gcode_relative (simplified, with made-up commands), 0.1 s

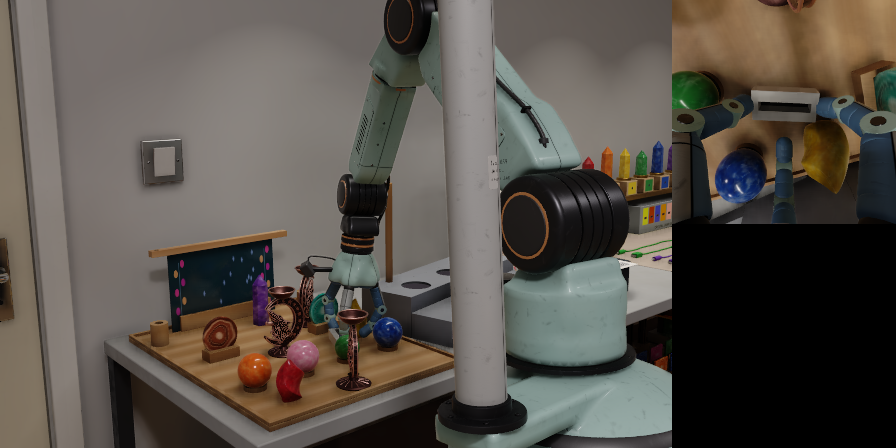R 470 -52 32, 4 10 -99, 62 -78 -5, 55, tips 0 -40 146, 33 23 146, -23 13 144. Base. Camera -537 757 469, 78 -60 -18, -62 -79 -2

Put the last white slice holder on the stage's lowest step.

G91 G1 X-4.6 Y-1.0 Z15.5 A0.0 B0.0 C0.0 S40.2
